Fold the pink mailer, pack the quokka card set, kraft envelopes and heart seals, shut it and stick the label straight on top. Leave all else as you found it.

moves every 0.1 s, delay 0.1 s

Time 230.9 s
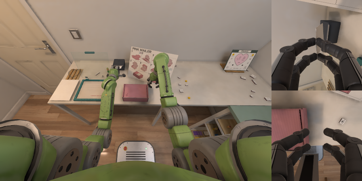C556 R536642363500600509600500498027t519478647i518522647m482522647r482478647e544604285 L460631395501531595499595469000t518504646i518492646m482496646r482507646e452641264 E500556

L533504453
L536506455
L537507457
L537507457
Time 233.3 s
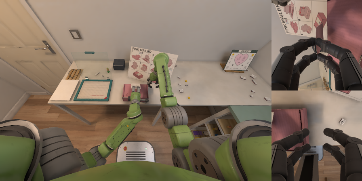C556 R535642363500600509600500498027t519478647i518522647m482522647r482478647e544605285 L499642353501531595488594469000t518504646i518492646m482496646r482507646e446643240 E500556

R452513511496500500500e480485519 L499513495490501501500e503502503
R451513511496500500500 L499512494486500500500e507501507
R454512509497500501500 L499511494484500500500
R458511506498500501500 L500512495483500501500
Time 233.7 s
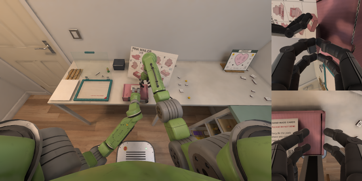C556 R518646367501600503600499498027t519478647i518522647m482522647r482478647e537599292 L499647351501543590487590458000t518504646i518492646m482496646r482507646e447644241 E500556

R463511503 L501512497484500501500
R468511501 L501511499486500500500
R479514500 L500507500491500500500
R488517499
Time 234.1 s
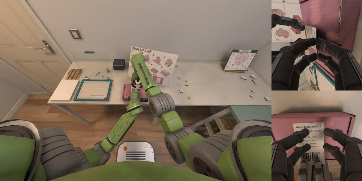C556 R502651369500600500600500498027t519478647i518522647m482522647r482478647e529597297 L499653350501561579486578439000t519504646i518492646m482496646r482507646e452643246 E500556

R495518499
R499517499
R501512498
R501512498499500500500
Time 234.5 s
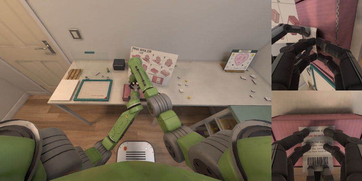C556 R499657370500600501600500498027t518479647i518522646m482522646r482479646e528599298 L499654350501564577486576437000t518504646i518493646m482496646r482507646e453643247 E500556

Rr500499501
Rt500499500m500500501
Lt500499500i500497500m500497500r500499500
Ri500500501m500500502 Lt500499500r500499500
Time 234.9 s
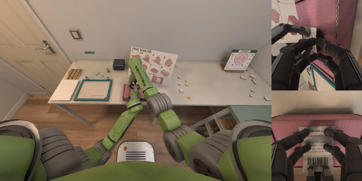C555 R499657371500600501600500498027t518479646i518522646m482522646r482479646e527599299 L499654351501564577486576437000t518504646i518493646m482496646r482507646e453643248 E500556

Rr500498502 Lt500499500i500497500m500497500
Lt500499499i500497499m500497499r500499499
Rt500499501i500501501
Li500497499m500496500
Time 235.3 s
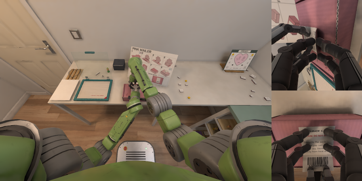C555 R499657371500600501600500498027t518478646i518522646m482522646r482479646e527599299 L499654351501564577486576437000t518504647i518489646m482493646r482508647e453643248 E500556

Li500497499m500495501
Ri500501501m500501501r500497501
Rt500498500
hold
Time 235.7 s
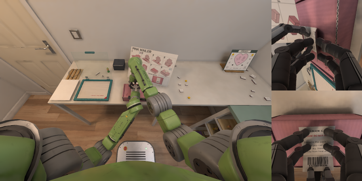C555 R499657371500600501600500498027t518479647i518522646m482522646r482479646e527599299 L499654351501564577486576437003t518505646i518486645m482488646r482508646e453643248 E500556

Rt500498501
Rr500497502 Li500494501m500495501
Rm500502502
Rr500496502 Li500494501m500495501
